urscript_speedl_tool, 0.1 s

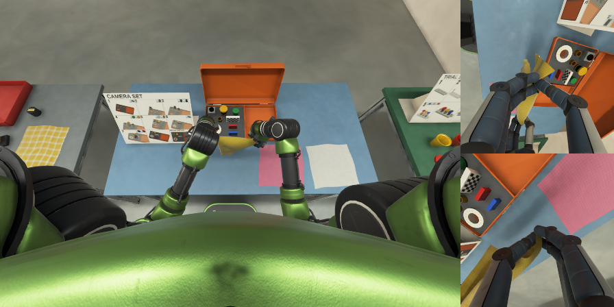R 119 736 345, -3 100 7, 80 7 -60, 0, tips 0 -4 146, 12 3 147, -12 5 148. L -75 670 335, 7 98 20, -18 -18 97, 0, tips 0 7 143, 12 -5 145, -12 -6 145. Base. Head 0 69. Camera 953, 0 93 36, 100 0 0

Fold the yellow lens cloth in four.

speedl(in_tool([0.000, 0.009, -0.078, 0.17, 0.14, 0.16]), a=5) # right
rq_move(255) # right
set_thumb([0.000, 0.000, 0.000]) # right
set_index([0.000, 0.000, 0.000]) # right
set_middle([0.000, 0.000, 0.000]) # right
speedl(in_tool([0.008, -0.010, 0.005, -0.07, -0.04, -0.03]), a=5) # left
rq_move(255) # left
set_thumb([0.000, 0.000, 0.000]) # left
set_index([0.000, 0.000, 0.000]) # left
set_middle([0.000, 0.000, 0.000]) # left
set_base([0.000, 0.000, 0.00])
set_head([0.00, 0.00])
